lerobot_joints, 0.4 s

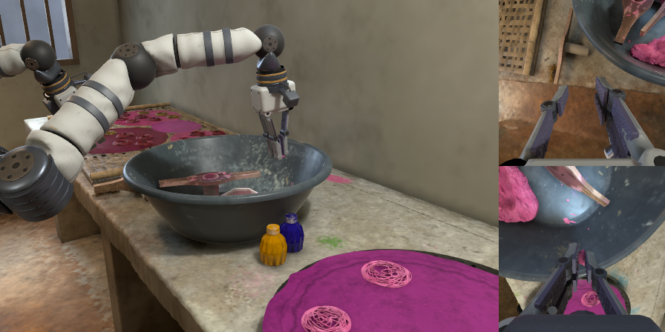R joints 152 11 -83 63 56 -88 -111, 403 -570 223, 9 -8 -99, 61 -78 12, 9. L joints 143 4 96 90 -90 -88 -134, 445 -87 229, 45 -14 -88, -62 -76 -19, 40. Torso joints 349. Camera -543 -709 498, 93 20 -31, 21 -98 -2
{"right_j1.pos": 152.4, "right_j2.pos": 11.0, "right_j3.pos": -82.5, "right_j4.pos": 62.6, "right_j5.pos": 55.8, "right_j6.pos": -88.1, "right_j7.pos": -110.6, "right_grip.pos": 7, "left_j1.pos": 142.9, "left_j2.pos": 3.6, "left_j3.pos": 96.0, "left_j4.pos": 89.6, "left_j5.pos": -90.0, "left_j6.pos": -87.8, "left_j7.pos": -133.8, "left_grip.pos": 33, "t1.pos": 349.2}

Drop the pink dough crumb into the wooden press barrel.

{"right_j1.pos": 149.1, "right_j2.pos": 2.3, "right_j3.pos": -78.7, "right_j4.pos": 61.3, "right_j5.pos": 58.3, "right_j6.pos": -91.2, "right_j7.pos": -99.8, "right_grip.pos": 7, "left_j1.pos": 142.8, "left_j2.pos": 3.6, "left_j3.pos": 96.1, "left_j4.pos": 89.6, "left_j5.pos": -90.0, "left_j6.pos": -87.7, "left_j7.pos": -133.8, "left_grip.pos": 33, "t1.pos": 349.2}
